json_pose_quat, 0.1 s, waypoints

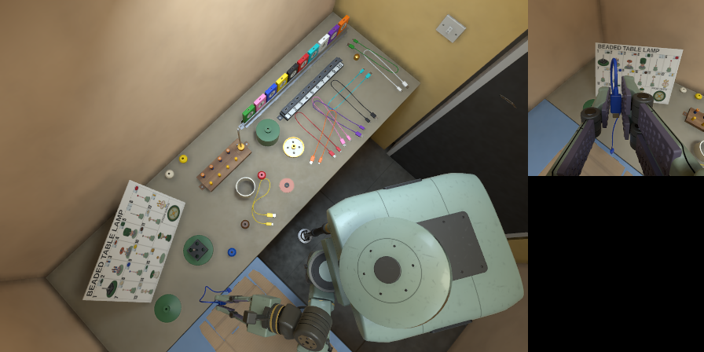R 547 -4 525, 79 -33 -52, -39 -92 0, 12. Base. Camera 431 -101 1440, -7 -22 -97, -97 24 1
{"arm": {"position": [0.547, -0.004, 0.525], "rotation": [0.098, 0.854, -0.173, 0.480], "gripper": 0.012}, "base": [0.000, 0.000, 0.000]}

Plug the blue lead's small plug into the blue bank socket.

{"arm": {"position": [0.548, -0.004, 0.525], "rotation": [0.097, 0.856, -0.170, 0.478], "gripper": 0.007}}
